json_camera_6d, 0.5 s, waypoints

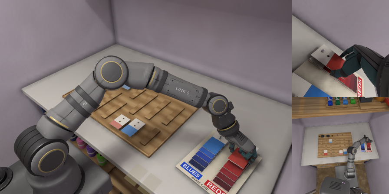R 313 193 707, 15 72 68, 68 42 -60, 32, tips 13 9 105, 12 70 105, 6 38 53. Base. Camera 651, -4 -79 -62
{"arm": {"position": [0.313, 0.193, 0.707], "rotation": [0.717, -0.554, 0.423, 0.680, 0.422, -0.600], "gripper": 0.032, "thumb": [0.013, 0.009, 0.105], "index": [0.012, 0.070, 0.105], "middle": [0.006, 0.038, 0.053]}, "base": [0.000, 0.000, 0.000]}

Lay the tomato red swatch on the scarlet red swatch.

{"arm": {"position": [0.314, 0.209, 0.720], "rotation": [0.718, -0.555, 0.420, 0.678, 0.421, -0.603], "gripper": 0.018, "thumb": [0.013, 0.024, 0.103], "index": [0.014, 0.055, 0.104], "middle": [0.006, 0.037, 0.053]}, "base": [0.000, -0.001, 0.000]}
